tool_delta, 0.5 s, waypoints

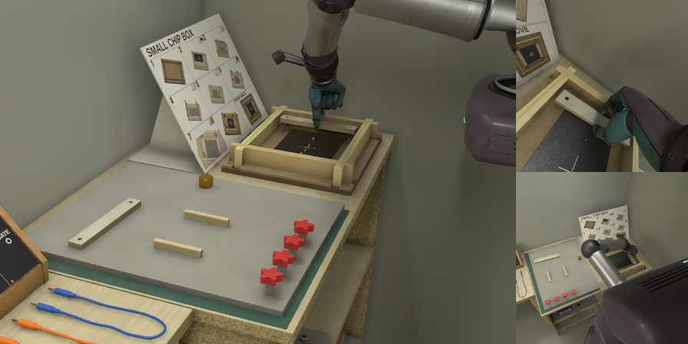R 173 569 1596, 0 100 2, 33 -1 94, 12, tips 15 29 124, 15 67 125, 7 45 63, -10 43 56, -22 42 51. Base. Camera 630, 2 41 91, 100 -4 0

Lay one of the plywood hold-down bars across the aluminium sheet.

R500500510500500500488t501512497i501488497m500500501r500499500l501499501 B500500500
